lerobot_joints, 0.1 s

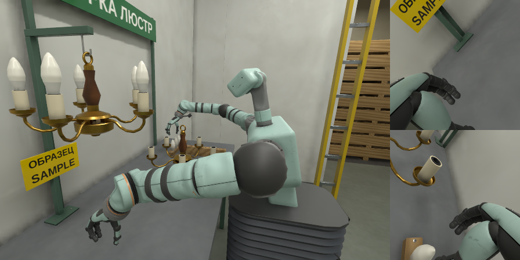R joints 92 77 -72 63 145 -77 -25, 644 -370 154, 0 -1 -100, 67 75 -1, 46, tips 13 10 105, 20 68 105, 5 68 106. L joints 47 114 -51 108 104 -37 30, 497 488 83, 0 -1 -100, -100 0 0, 45, tips 12 -10 104, 20 -68 105, 6 -68 105. Torso joints 154. Base. Camera 157 856 498, 25 -94 -24, -96 -26 2
{"right_j1.pos": 92.0, "right_j2.pos": 76.9, "right_j3.pos": -72.1, "right_j4.pos": 62.7, "right_j5.pos": 145.4, "right_j6.pos": -76.8, "right_j7.pos": -25.0, "right_grip.pos": 57, "right_thumb_x.pos": 12.6, "right_thumb_y.pos": 9.8, "right_thumb_z.pos": 104.6, "right_index_x.pos": 19.9, "right_index_y.pos": 68.5, "right_index_z.pos": 105.3, "right_middle_x.pos": 5.4, "right_middle_y.pos": 68.5, "right_middle_z.pos": 105.7, "left_j1.pos": 47.3, "left_j2.pos": 113.8, "left_j3.pos": -50.9, "left_j4.pos": 107.9, "left_j5.pos": 103.9, "left_j6.pos": -37.2, "left_j7.pos": 30.1, "left_grip.pos": 56, "left_thumb_x.pos": 12.3, "left_thumb_y.pos": -10.5, "left_thumb_z.pos": 104.3, "left_index_x.pos": 19.9, "left_index_y.pos": -68.4, "left_index_z.pos": 105.1, "left_middle_x.pos": 5.5, "left_middle_y.pos": -68.2, "left_middle_z.pos": 104.9, "t1.pos": 153.5, "forward.pos": 0.0, "left.pos": 0.0, "turn_left.pos": 0.0}

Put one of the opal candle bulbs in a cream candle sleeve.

{"right_j1.pos": 91.7, "right_j2.pos": 76.6, "right_j3.pos": -72.0, "right_j4.pos": 61.7, "right_j5.pos": 145.9, "right_j6.pos": -77.1, "right_j7.pos": -25.7, "right_grip.pos": 57, "right_thumb_x.pos": 12.2, "right_thumb_y.pos": 9.0, "right_thumb_z.pos": 104.6, "right_index_x.pos": 19.7, "right_index_y.pos": 68.4, "right_index_z.pos": 105.3, "right_middle_x.pos": 5.4, "right_middle_y.pos": 68.5, "right_middle_z.pos": 105.7, "left_j1.pos": 47.5, "left_j2.pos": 113.4, "left_j3.pos": -50.5, "left_j4.pos": 108.0, "left_j5.pos": 103.1, "left_j6.pos": -38.1, "left_j7.pos": 31.2, "left_grip.pos": 56, "left_thumb_x.pos": 12.5, "left_thumb_y.pos": -11.1, "left_thumb_z.pos": 104.2, "left_index_x.pos": 19.9, "left_index_y.pos": -68.6, "left_index_z.pos": 105.1, "left_middle_x.pos": 5.5, "left_middle_y.pos": -67.9, "left_middle_z.pos": 104.9, "t1.pos": 153.5, "forward.pos": -0.3, "left.pos": 3.6, "turn_left.pos": 0.3}
